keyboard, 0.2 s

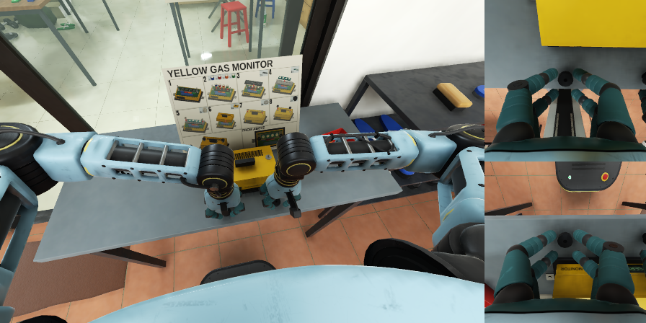R 103 511 209, 0 100 0, -98 0 -19, 23, tips 18 -20 130, 19 19 131, -19 19 131, -19 -20 131. L -48 511 181, 0 100 0, 98 0 19, 20, tips 19 18 131, 19 -18 131, -19 -18 131, -19 18 131. Base. Head -11 56. Camera 550, 0 83 56, 100 0 0

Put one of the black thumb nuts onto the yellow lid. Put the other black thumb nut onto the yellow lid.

R> f9 x6 index 0 -3 -1 middle 0 -3 -1 ring 0 3 -1 L> f8 x1
